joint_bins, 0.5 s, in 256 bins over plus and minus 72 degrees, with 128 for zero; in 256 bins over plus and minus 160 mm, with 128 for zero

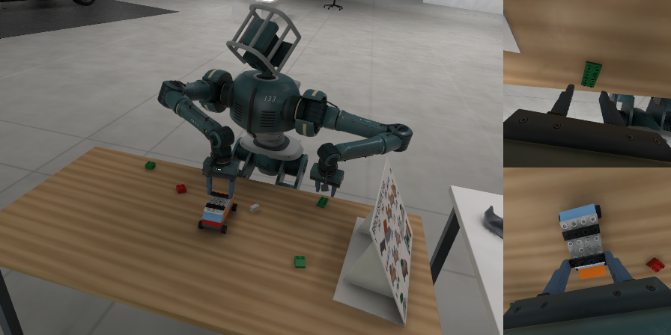R joints 104 2 -104 74 107 -81 57, 474 51 104, -1 0 -100, 21 -98 0, 63. L joints 120 95 -127 137 -82 103 44, 198 349 59, -38 1 -92, -2 -100 0, 47. Torso joints 232. Base. Camera 1407 548 828, -80 -33 -50, -42 90 7

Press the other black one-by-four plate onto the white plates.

126 129 127 129 126 130 129 124 128 128 128 128 128 128 128 110 128 128 128 128
